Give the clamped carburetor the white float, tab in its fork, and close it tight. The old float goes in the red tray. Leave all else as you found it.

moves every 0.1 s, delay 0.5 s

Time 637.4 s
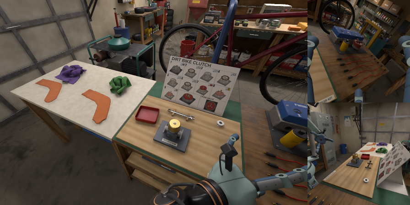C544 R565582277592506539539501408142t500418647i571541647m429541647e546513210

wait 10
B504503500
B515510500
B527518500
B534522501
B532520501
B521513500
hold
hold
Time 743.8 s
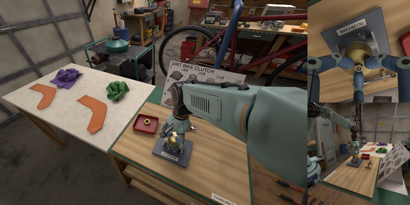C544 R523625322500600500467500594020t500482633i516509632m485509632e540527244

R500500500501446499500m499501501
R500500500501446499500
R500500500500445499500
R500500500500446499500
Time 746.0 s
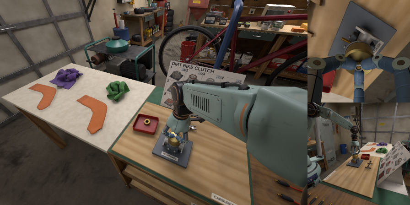C544 R523625322500600500450500414010t500486633i511506633m489507634e540527244

R500500499500552500500
R500500499500551501500
R500500500499552501500
R500500500499551501500
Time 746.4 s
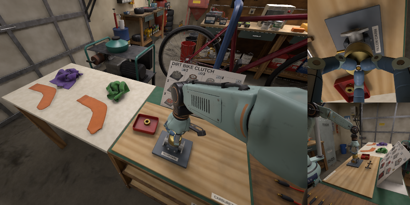C544 R523625322499600500404499472009t500487632i511506632m490506633e540527244

R500500499500552501500
R500500499500551501500
R500500499500551501500
R500500500500551501500
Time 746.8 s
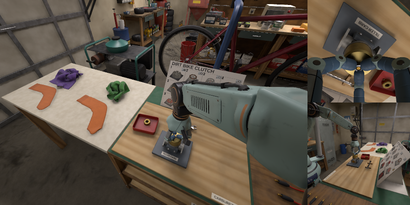C544 R523625322500600501411500546008t500488632i511506632m490507633e540527244

R500500500499551501500i494497496m506493495
R500500499499551501500
R500500499500552500500
R500500499500552500500
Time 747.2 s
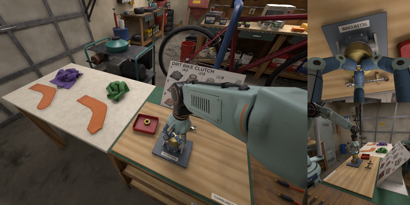C544 R523625322500600500469499595008t500488632i511506632m490507633e540527244

R500500499500551501500
R500500500500552501500
R499500500500552501500
R499500500500552501500
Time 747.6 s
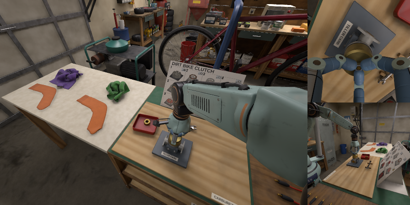C544 R523625322499600500543500590008t500488632i511506632m490506632e540527244

R500500500500551501500
R500501500499552501500
R499501500499551501500
R500500500500553501500
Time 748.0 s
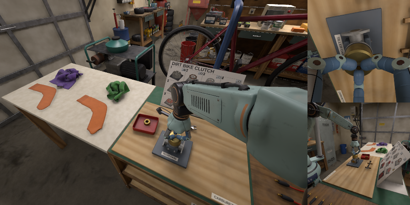C544 R523625322500600500594500535008t500488632i511506632m490506632e540527244

R500500500500548500500t500504498i495498497m505496497
R500500500500529500500t500501499i498499499m502499499
R500500500500503500500t500499500i501501500m499501500
R500501500500476500500t500497500i503502500m497501500
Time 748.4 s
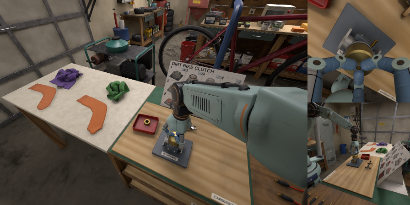C544 R523626322499600500592501460008t500488632i511506632m490506632e540527245

R500501500500456499500t500495500i504503500m496502500
R500500500501448499500t500496500
R500500500501445499500t500497500m497502500
R500501500500445499500i501500500
